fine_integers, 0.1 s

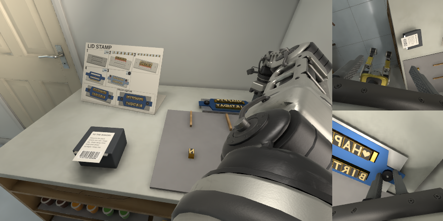R 88 -798 897, 0 0 -100, -36 -93 0, 26. L 402 -42 1276, 0 0 -100, 0 -100 0, 110. Base. Head -55 35. Camera 91 -72 1278, 47 -67 -58, -82 -58 0
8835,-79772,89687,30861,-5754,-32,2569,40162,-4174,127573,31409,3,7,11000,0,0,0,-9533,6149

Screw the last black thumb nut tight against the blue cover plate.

8824,-79778,89694,30642,-6827,-33,1255,40162,-4173,127571,31409,2,6,11000,5,2,3,-9530,6149
